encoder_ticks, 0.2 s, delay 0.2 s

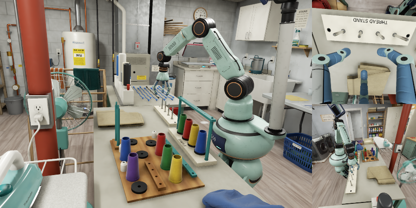R joints 59 28 95 8 52 -129, 259 -445 175, 0 0 -100, 42 91 0, 67, tips 0 -42 147, 36 21 147, -36 21 147. Torso joints 270. Base. Camera 683 919 525, -26 -92 -29, -97 25 5
2718,2370,3132,2144,2645,579,67,0,-42,147,36,21,147,-36,21,147,270,0,0,2048

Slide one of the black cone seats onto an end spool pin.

2601,2304,3268,2146,2567,621,69,0,-43,147,37,21,147,-37,21,147,270,0,0,2048
